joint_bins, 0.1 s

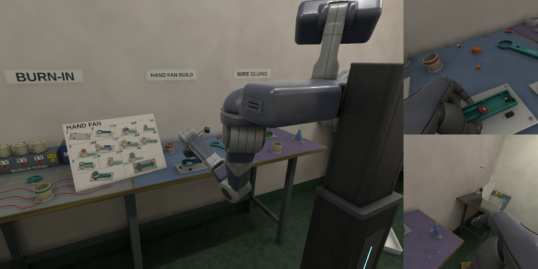R joints 97 74 -44 127 44 -105 75, 355 -493 333, 50 -14 -85, 26 -91 31, 96, tips 15 -12 123, 21 106 124, 4 106 125, -13 107 122, -28 104 102. L joints -26 32 40 88 9 -81 -6, 577 123 42, 0 -42 -91, -100 0 0, 18, tips 16 -24 124, 15 -70 125, 6 -45 65, -10 -42 58, -21 -41 53. Torso joints 535. Base. Camera -360 536 533, 86 -40 -32, -42 -91 1

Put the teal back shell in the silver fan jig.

128 128 128 128 128 128 128 255 128 128 128 128 128 128 128 128 128 128 128 128 128 128 128 129 128 128 127 129 128 127 7 128 128 128 128 128 128 128 128 128 128 128 128 128 128 128 128 128 128 128
